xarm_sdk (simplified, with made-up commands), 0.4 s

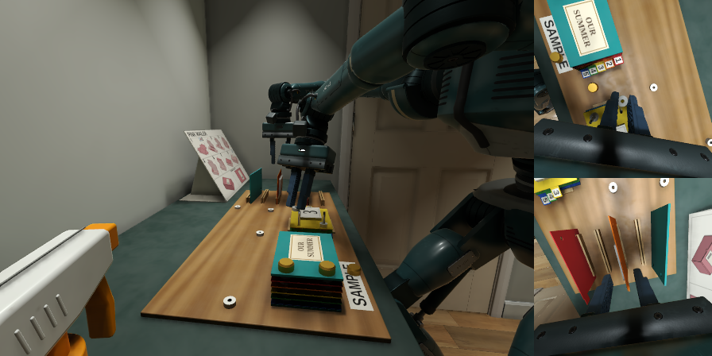R 398 -389 779, 0 0 -100, 95 -31 0, 34. L 434 -84 731, 28 25 -93, 67 -74 0, 15. Base. Camera 578 390 887, -17 -96 -21, -98 17 0
right.set_servo_cartesian([398.0, -389.0, 778.6, 179.9, 0.0, 72.1])
right.set_gripper_position(262)
left.set_servo_cartesian([433.6, -83.5, 731.0, 179.8, -22.0, 42.2])
left.set_gripper_position(115)
base.move(0.0, 0.0, 0.0)

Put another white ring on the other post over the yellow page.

right.set_servo_cartesian([396.5, -388.7, 738.4, 179.9, 0.0, 72.1])
left.set_servo_cartesian([421.8, -98.4, 726.7, 179.8, -22.0, 42.2])
left.set_gripper_position(91)
